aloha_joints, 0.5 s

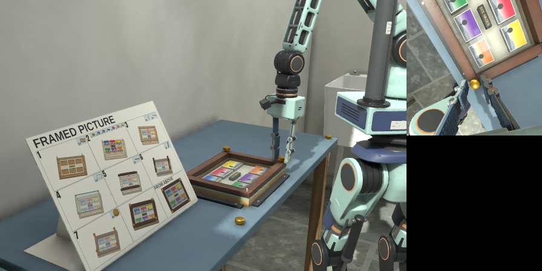R joints -82 34 11 130 -20 17 -19, 15 359 68, 0 0 -100, 77 64 0, 32. Torso joints 415. Base. Camera -1239 781 516, 95 -13 -29, -13 -99 2
[-1.433, 0.585, 0.196, 2.275, -0.357, 0.305, -0.327, 0.23, 0.415, 0.000, 0.000, 0.000]

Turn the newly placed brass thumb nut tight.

[-1.204, 0.630, 0.455, 2.271, -0.744, 0.384, -1.158, 0.23, 0.415, 0.000, 0.000, 0.000]
